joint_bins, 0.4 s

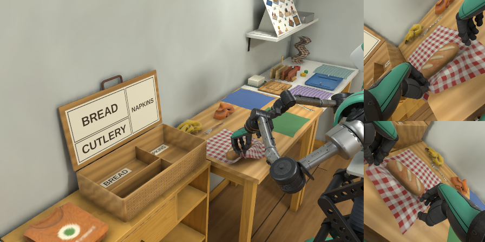R joints 46 30 -55 109 27 -86 50, 483 -48 872, -10 0 -100, 99 14 -9, 25, tips 14 25 124, 24 66 128, 4 64 127, -13 68 123, -30 68 111. L joints 45 43 -50 111 38 -81 41, 492 136 875, -14 3 -99, -98 17 14, 0, tips 13 -40 124, 22 -48 125, 3 -49 126, -12 -47 122, -28 -49 109. Torso joints 272. Base. Camera -87 1342 1712, 54 -70 -46, -80 -61 0

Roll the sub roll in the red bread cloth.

121 128 124 135 113 128 141 162 129 124 128 127 133 127 128 135 127 128 133 127 128 135 127 128 128 128 128 128 128 128 0 128 128 128 128 128 128 128 128 128 128 128 128 128 128 128 128 128 128 128
